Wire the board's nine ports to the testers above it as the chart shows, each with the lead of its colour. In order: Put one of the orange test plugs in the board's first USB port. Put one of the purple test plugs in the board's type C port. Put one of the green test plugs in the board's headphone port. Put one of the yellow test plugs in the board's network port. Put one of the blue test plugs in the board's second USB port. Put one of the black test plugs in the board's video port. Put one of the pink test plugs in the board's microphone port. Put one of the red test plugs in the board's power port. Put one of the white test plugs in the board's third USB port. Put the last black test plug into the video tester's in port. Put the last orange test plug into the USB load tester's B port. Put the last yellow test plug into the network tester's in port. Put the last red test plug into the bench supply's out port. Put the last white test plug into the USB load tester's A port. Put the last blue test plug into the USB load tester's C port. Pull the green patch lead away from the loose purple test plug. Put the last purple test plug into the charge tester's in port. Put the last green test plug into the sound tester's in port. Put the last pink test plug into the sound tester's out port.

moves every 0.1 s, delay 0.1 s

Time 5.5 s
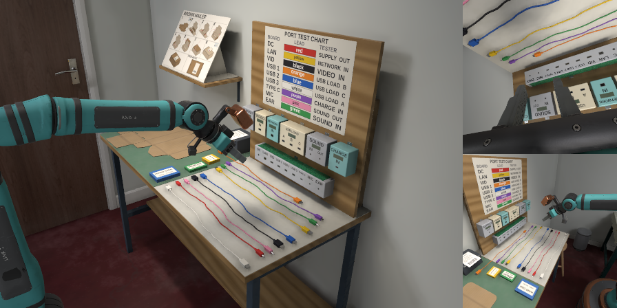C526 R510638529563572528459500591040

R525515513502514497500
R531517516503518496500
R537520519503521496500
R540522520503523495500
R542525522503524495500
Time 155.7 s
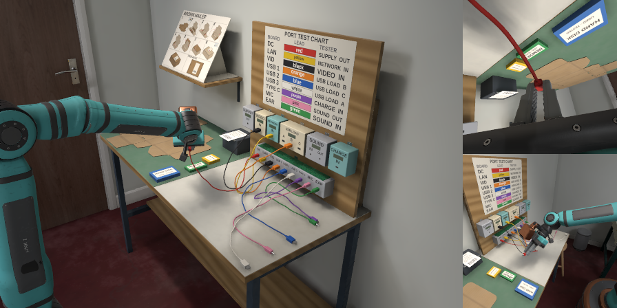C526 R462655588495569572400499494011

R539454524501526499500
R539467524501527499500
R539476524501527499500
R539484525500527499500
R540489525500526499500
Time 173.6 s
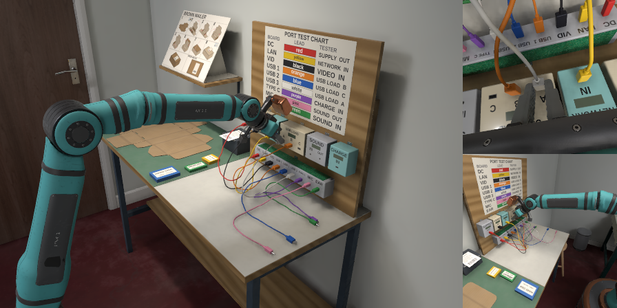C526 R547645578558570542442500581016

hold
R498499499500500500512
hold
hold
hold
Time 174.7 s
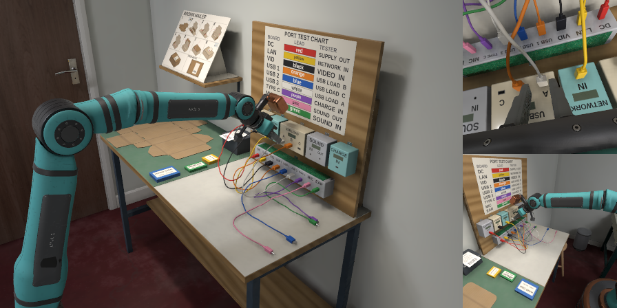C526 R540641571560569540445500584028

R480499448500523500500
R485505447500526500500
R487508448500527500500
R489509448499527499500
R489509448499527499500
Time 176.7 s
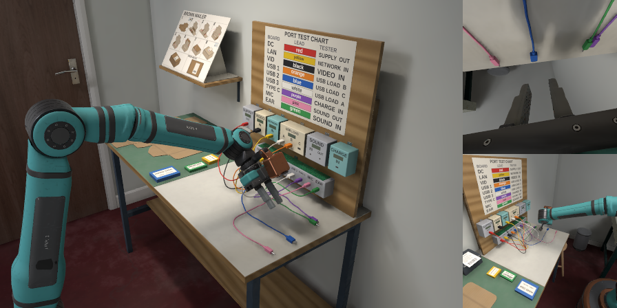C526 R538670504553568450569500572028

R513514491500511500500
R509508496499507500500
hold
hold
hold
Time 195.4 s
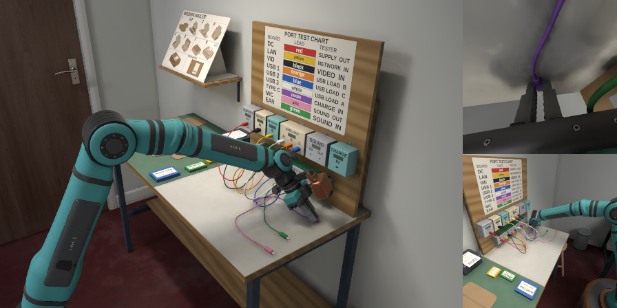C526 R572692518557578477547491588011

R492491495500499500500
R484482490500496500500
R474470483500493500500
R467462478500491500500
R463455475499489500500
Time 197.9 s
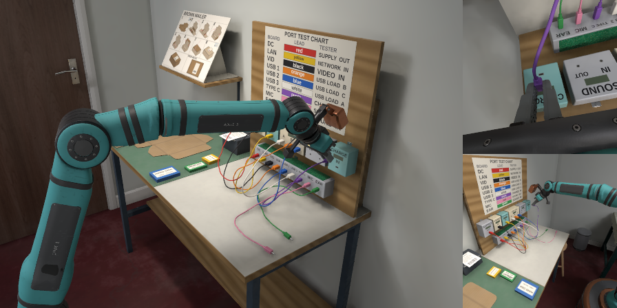C526 R579636521554575537443500582011

R499498501500499500500
hold
hold
hold
R501505501
R503511503
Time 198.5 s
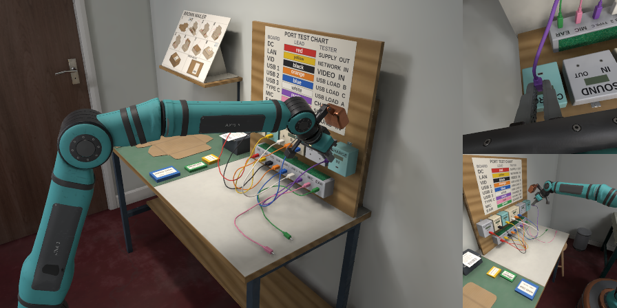C526 R579636521554575538442500582011

R505517504
R505519505
R505520505
R505520504
R505514504
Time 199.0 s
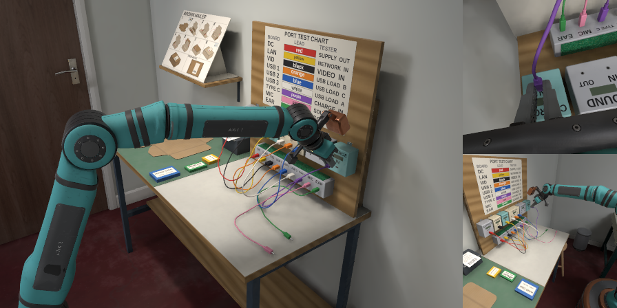C526 R581642523554575538442500582011

R505507504
R505501505
R505499505
R506499505
R506499505
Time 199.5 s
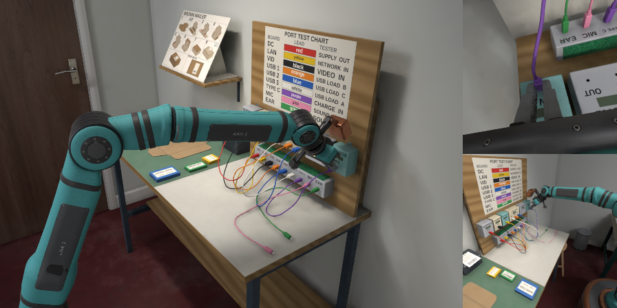C526 R584646525554576538442500582011

R507498505
R508498506
hold
hold
R504499503
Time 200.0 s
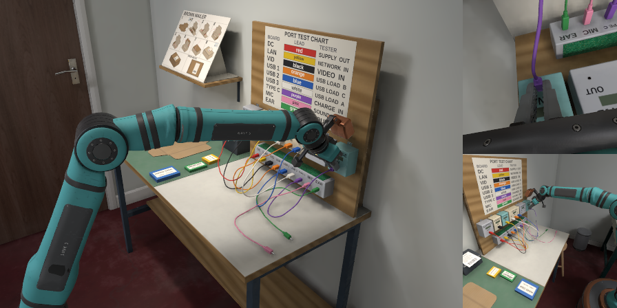C526 R585646526552577537442500581011

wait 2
R502499502
R499499500
R498499499
R497499499
hold
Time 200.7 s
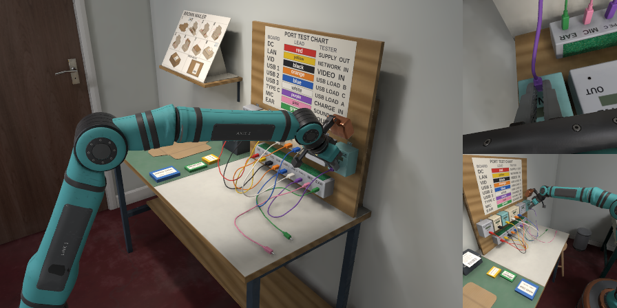C526 R585646526553576538442500582011

hold
hold
R498498499500500500512
hold
R498498499
hold
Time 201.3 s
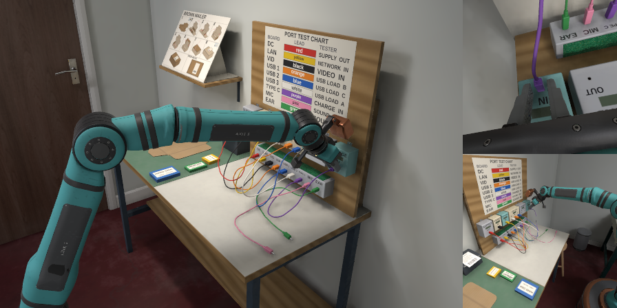C526 R585646525554575538442500582023

R495495497
R488489493
R477482486500502500500
R465478479500505500500
R456480473500510499497
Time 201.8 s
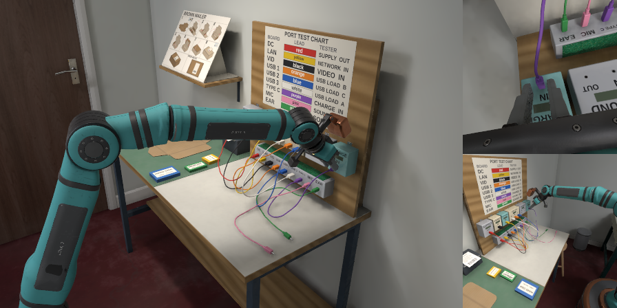C526 R581643523554575537443500582023

R448488470501515499500
R445497468501520499500
R444504469501522499500
R445508470500524498496
R447510470500524498500
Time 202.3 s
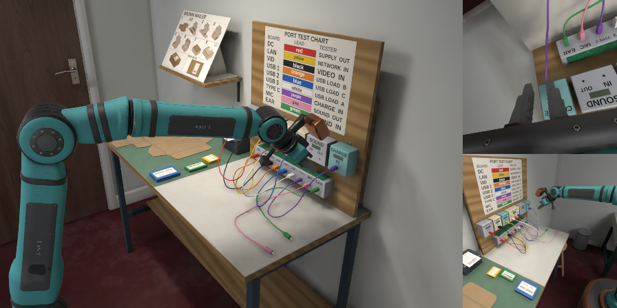C526 R560641509563574523466499594016

R449511472500525498500
R451513473500525498500
R456516477499525498496
R463521482499525498500
R472526488499525498500
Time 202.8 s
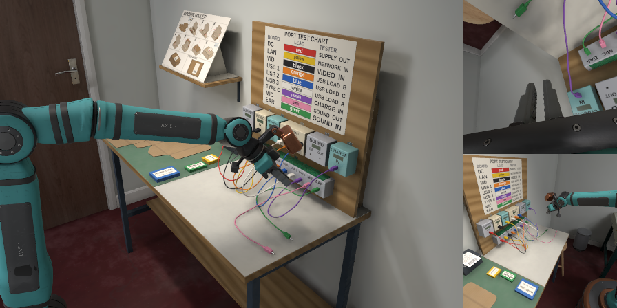C526 R543646500569572503496499600012

R479531493499525498500
R485533496499525498497
R488535499499525498500
R491536500499525498500
R492537501499525498500
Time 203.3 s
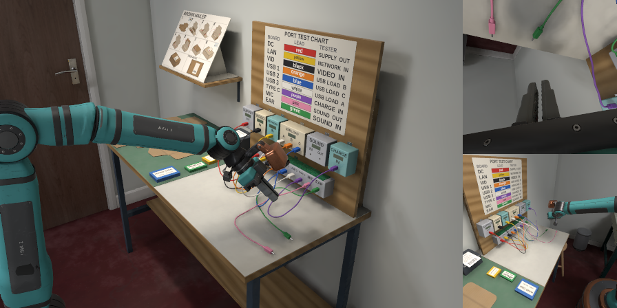C526 R536659497568570479529500596007

R497538504499523498500
R503536508499521499500
R510531512499517499503
R515524514499512500503
R514515512499507500497
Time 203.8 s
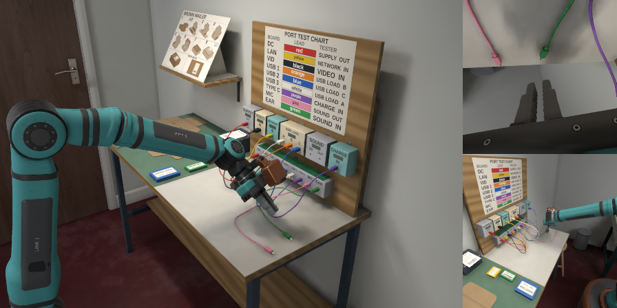C526 R537674500560568459557500582010

R509508507
R504503503
R501499501
hold
hold
hold
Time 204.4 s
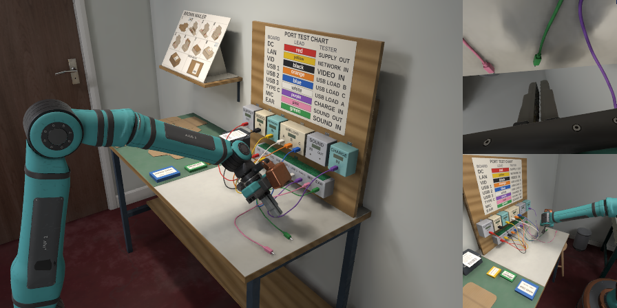C526 R540676502559568457559501581005

hold
R504507496501500499528
R510515492
R515525488
R517530486500499500500
R515530488
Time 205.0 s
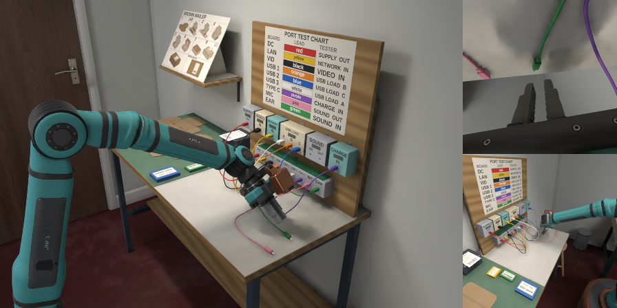C526 R543682500559568457559500581026

R511526491
R506520494
R502513497
R500506499
hold
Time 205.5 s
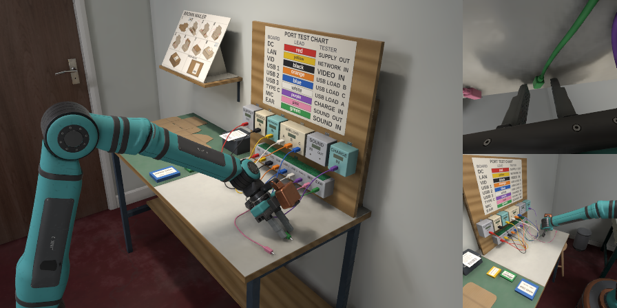C526 R547691497559568458558500581033

hold
R499499500500500500467
hold
hold
hold
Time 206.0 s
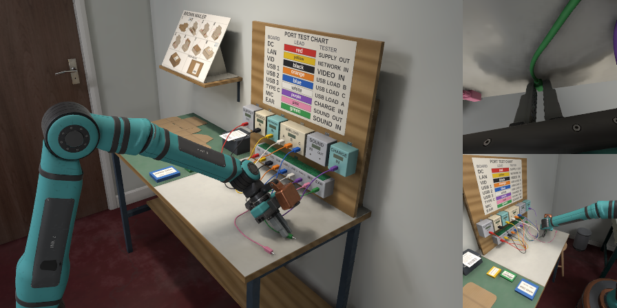C526 R547691497559568458558500581011

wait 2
R494489496500498499500
R488478493500496499500
R480463489500493499500
R476452489500489500500
R477443495499485500500
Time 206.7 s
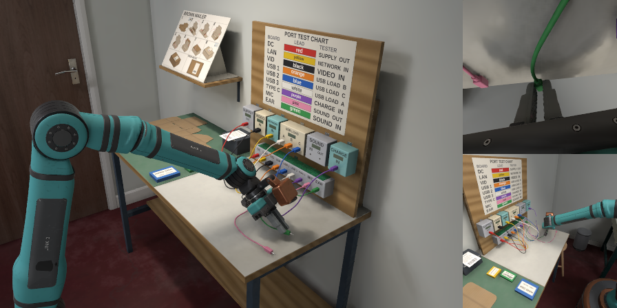C526 R543685495562568460554499584011

R481435503500481500500
R487431513500478499500
R493430521500477499500
R499431528500476499500
R503435533500475499500
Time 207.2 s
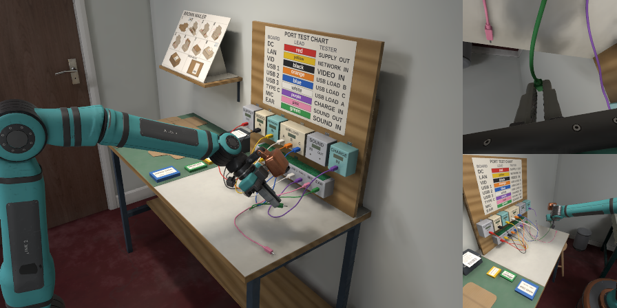C526 R538660498570568478530500595011

R507443537500475499500
R511454540500474499500
R515467543500474499500
R518477546501473499500
R520484547501473498500
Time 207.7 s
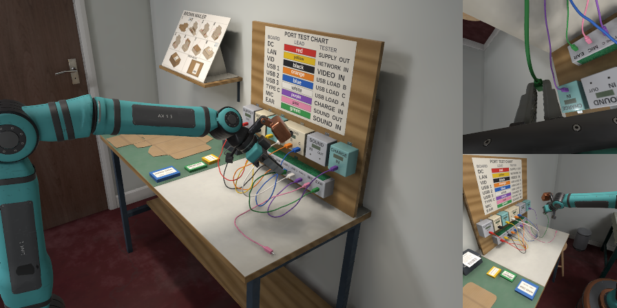C526 R541641513574567502496501600011

R521487548501473498500
R522490548501474499500
R524491547501474499500
R527496544501476499500
R528499539501478499500
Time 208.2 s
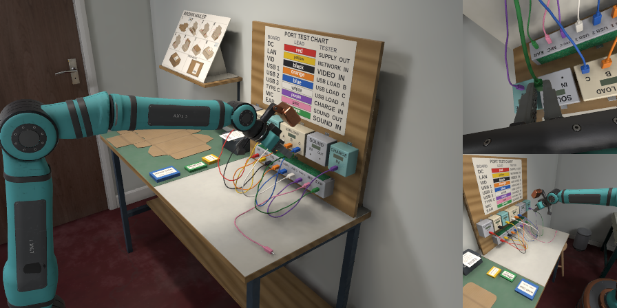C526 R550636532569567528461501592011

R526502532501482499500
R523503525501486500500
R515502516501491500500
hold
hold
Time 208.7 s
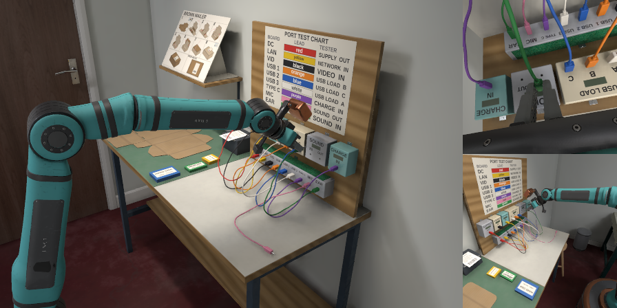C526 R559637543562566543443500582011

hold
hold
R503508502499500501500
R506516504498500503500
R509523506497500504500
R509523507497500504500
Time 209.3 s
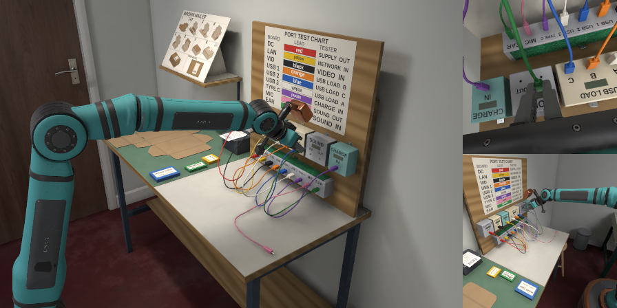C526 R560640544560567543442500582011

R508516506498500503500
R507508506
R505502505
R505499505
R505499505
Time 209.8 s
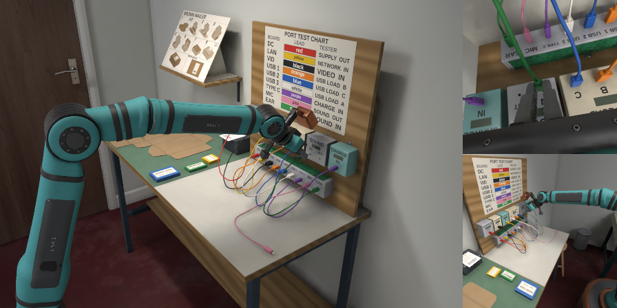C526 R564646547558570541442500582011

R506499505
R507498505
R508499506
R509499506
R508499506
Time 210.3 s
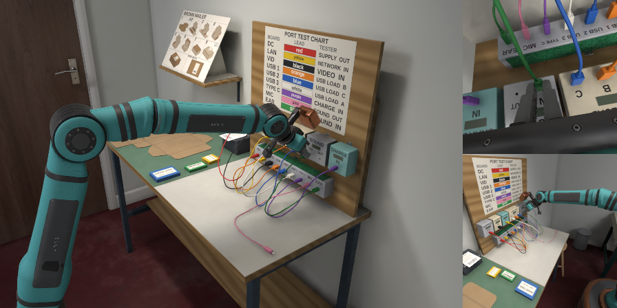C526 R566646548557571541442500581011

R508499506
hold
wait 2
R502499501
R500499500501500498500
R499499499
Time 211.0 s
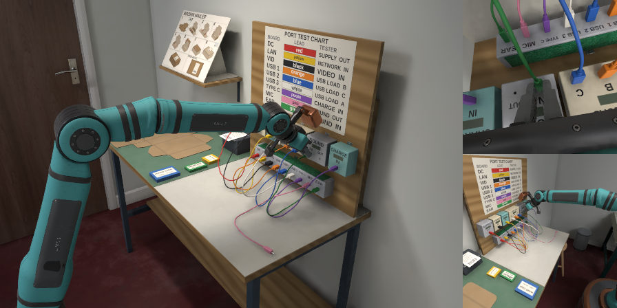C526 R567646549557572541442500581011

R498499499
R498499499
R498499499
hold
hold
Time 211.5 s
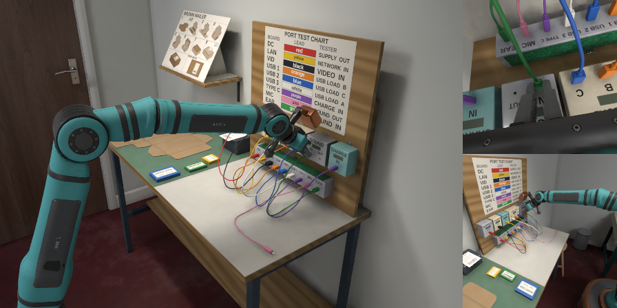C526 R567646549558570541442500581011

R498499499500500500512
hold
hold
hold
R495495497
R488489492499501500500
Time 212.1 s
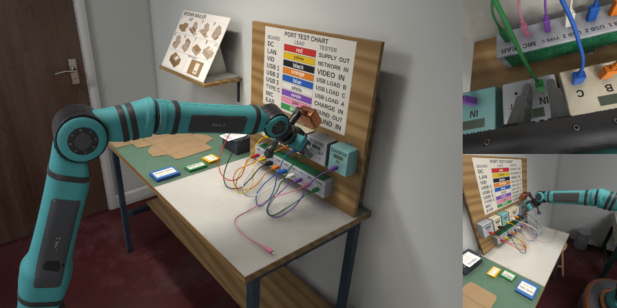C526 R567646549558570542442500581023

R478483484500503500500
R468478475500506500500
R464481468500511500500
R465488464500517500500
R468498463500521499500
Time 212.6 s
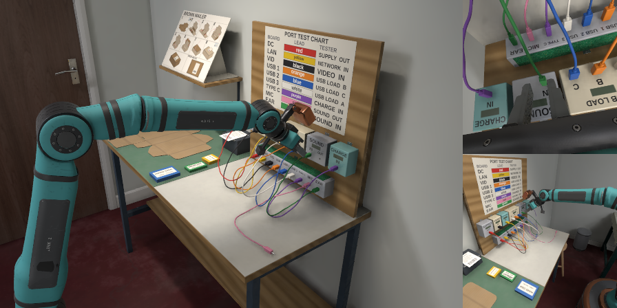C526 R559640542560570538446500584023

R472505464500523499500
R474508465500524499500
R476508466500525500500
R477509466500525500500
R477509465499525500500
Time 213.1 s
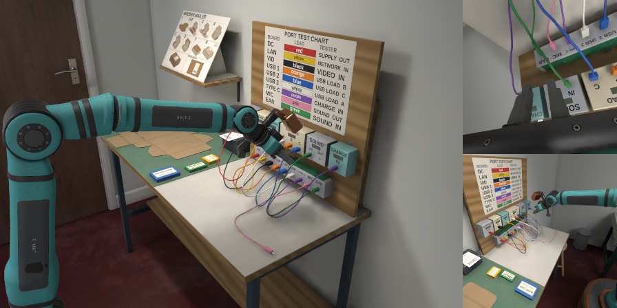C526 R548642528569570519474500596023

R477511465499525499500
R477514466499525499500
R478518466499525499500
R478523466499525499500
R478527466499526499500
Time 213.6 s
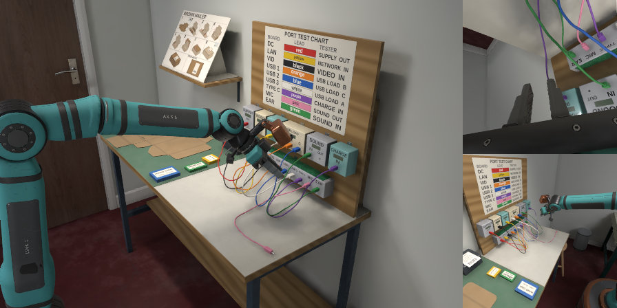C526 R540647514572569495507500600023

R477530466500526499500
R479533467500525500500
R481535468500525500500
R482535469499525500500
R483536469499525500500
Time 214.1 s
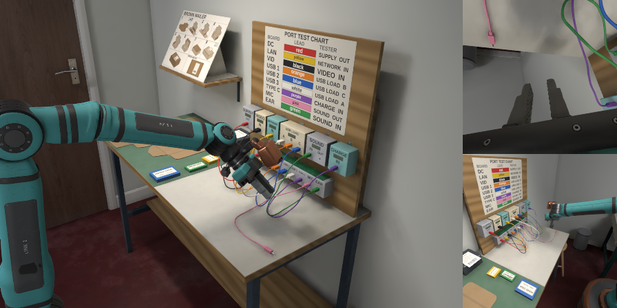C526 R532659501567569472540499592023

R483534470499524500500
R483532472499523500500
R485527476499520500500
R487522480499516500500
R491514486499511500500
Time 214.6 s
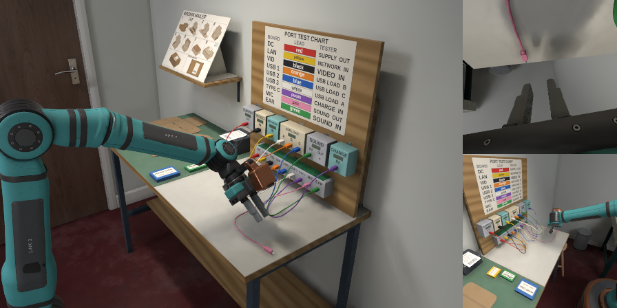C526 R526673490555568452566499575023

hold
R497503496
hold
hold
R499499500
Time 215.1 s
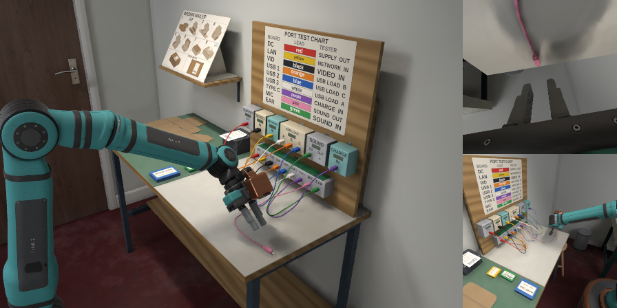C526 R524676486551568446573500568023

R500500499
R503507495501501501500
R507515490
R511525486
R513530484
R512530485
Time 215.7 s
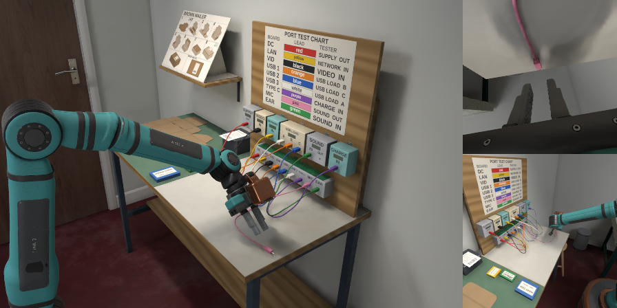C526 R526681484549569446574500568023

R509526488
R505519493
R501513497
hold
hold
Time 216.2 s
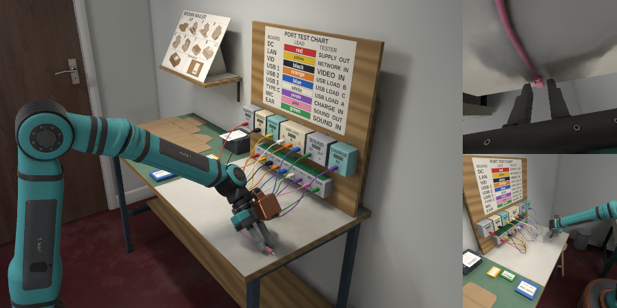C526 R530691480549569446574500568023

hold
R499499500500500500477
hold
hold
hold
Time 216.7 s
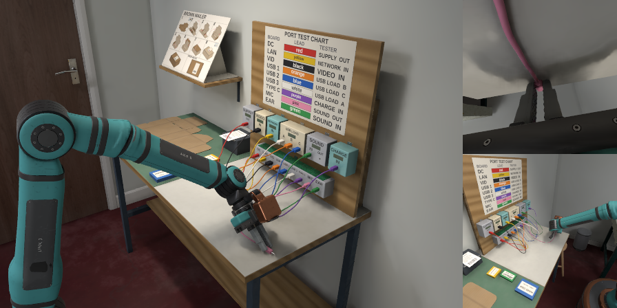C526 R529692480549569446574500568011

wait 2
R500487500500495500500
R502475502499491500500
R504459505499485499500
R506448510500482499500
R509440517500479499500
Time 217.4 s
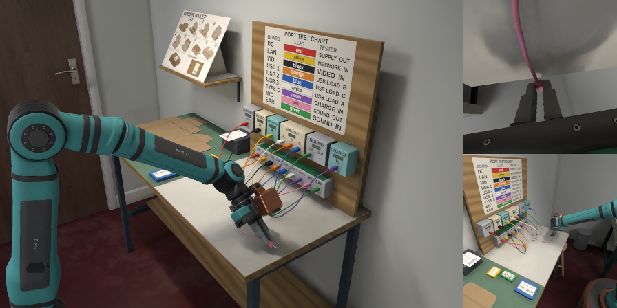C526 R530684481554568451566501575011

R512436523500478499500
R516434528500477499500
R517435530500477499500
R519435532501477500500
R519437534501476500500
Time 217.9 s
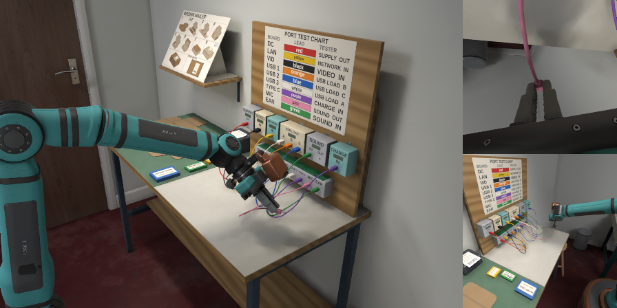C526 R536660491566568469541501591011

R521445535501475499500
R521455536500475499500
R522467537500474499500
R522477538500474499500
R522485538501474499500
